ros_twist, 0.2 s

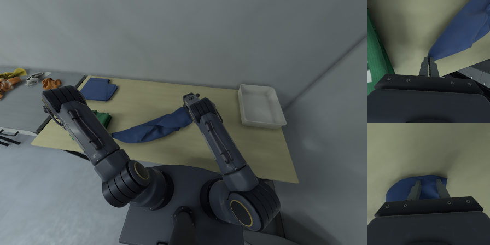R 637 24 17, 25 -12 -96, -42 -91 0, 41. L 332 555 73, 14 -42 -90, -17 -90 40, 4. Base. Head 8 58. Camera 42 12 817, 52 7 -85, 14 -99 0

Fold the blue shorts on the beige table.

right_twist: {linear: {x: 0.002, y: -0.004, z: 0.002}, angular: {x: 0.00, y: 0.00, z: 0.00}}
right_gripper: {position: 0.034}
left_twist: {linear: {x: 0.000, y: 0.000, z: 0.000}, angular: {x: 0.00, y: 0.00, z: 0.00}}
left_gripper: {position: 0.003}
cmd_vel: {linear: {x: 0.000, y: 0.000}, angular: {z: 0.00}}
head: {pan: 0.00, tilt: 0.00}
